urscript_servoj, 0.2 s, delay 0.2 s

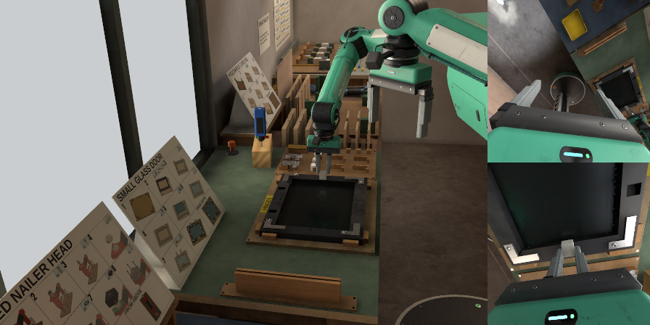R joints 82 49 -113 109 -106 64 -11, 508 -249 57, 1 0 -100, 97 -24 1, 23. L joints 119 74 -92 111 -72 111 -106, 463 421 466, -1 0 -100, 56 -83 0, 110. Torso joints 729. Base. Camera 746 1369 821, 2 -91 -41, -100 0 -6
servoj([1.4325, 0.8575, -1.9774, 1.9016, -1.8585, 1.1189, -0.1945]) # right
rq_move(202) # right
servoj([2.0684, 1.2887, -1.6008, 1.9387, -1.2622, 1.9359, -1.8458]) # left
rq_move(0) # left
set_torso([0.729])
set_base([0.000, 0.000, 0.0000])

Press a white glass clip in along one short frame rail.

servoj([1.4274, 0.8470, -1.9771, 1.8838, -1.8452, 1.1227, -0.2048]) # right
rq_move(255) # right
set_base([0.000, 0.000, -0.0002])
